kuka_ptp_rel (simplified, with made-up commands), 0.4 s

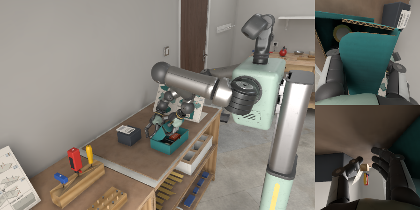R joints 76 14 -112 51 -25 35 -33, 659 33 861, 2 71 -71, -100 3 1, 20, tips 0 -20 145, 23 18 147, 0 18 146, -23 18 147. L joints 103 6 -126 116 -63 -40 15, 534 30 952, 63 -3 -78, 77 -5 63, 34, tips 0 28 145, 23 -24 146, 0 -24 146, -23 -24 146. Torso joints 803. Base. Camera -100 1082 1654, 50 -76 -40, -84 -54 -3

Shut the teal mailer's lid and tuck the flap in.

R: PTP_REL {A1 -0.01, A2 -0.02, A3 -0.01, A4 -0.06, A5 0.01, A6 0.04, A7 -0.01}
R: GRIP(20.0)
L: PTP_REL {A1 1.85, A2 1.03, A3 2.24, A4 2.78, A5 -1.96, A6 4.00, A7 1.50}
L: GRIP(62.7)
L: SET_thumb({thumb_x 0.0, thumb_y 17.9, thumb_z 0.0})
L: SET_index({index_x 0.0, index_y -19.1, index_z 0.1})
L: SET_middle({middle_x 0.0, middle_y -19.7, middle_z 0.2})
L: SET_ring({ring_x 0.0, ring_y -18.4, ring_z 0.2})
